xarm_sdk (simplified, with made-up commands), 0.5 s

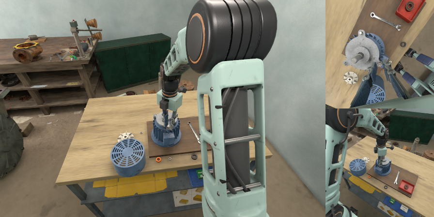R 506 38 176, -1 -1 -100, -67 -74 1, 22. Base. Head -7 40. Camera 4 125 710, 76 -9 -65, -11 -99 0
arm.set_servo_cartesian([506.3, 37.7, 176.2, 179.4, 0.2, -42.3])
arm.set_gripper_position(137)
base.move(0.0, 0.0, 0.0)
head.move(-6.5, 40.4)

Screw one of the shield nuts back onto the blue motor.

arm.set_servo_cartesian([506.2, 38.0, 176.0, 179.4, 0.2, -42.4])
arm.set_gripper_position(1)
head.move(-6.5, 40.3)
